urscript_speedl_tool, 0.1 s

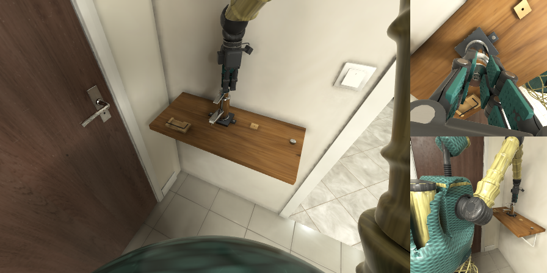R 93 408 665, 1 100 0, 14 0 -99, 17. Base. Head -4 47. Camera 586, 0 73 68, 100 0 0

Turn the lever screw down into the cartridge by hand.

speedl(in_tool([0.002, -0.025, -0.001, 0.01, 0.00, -2.06]), a=5)
rq_move(217)
set_base([0.000, 0.000, 0.00])
set_head([0.00, 0.00])
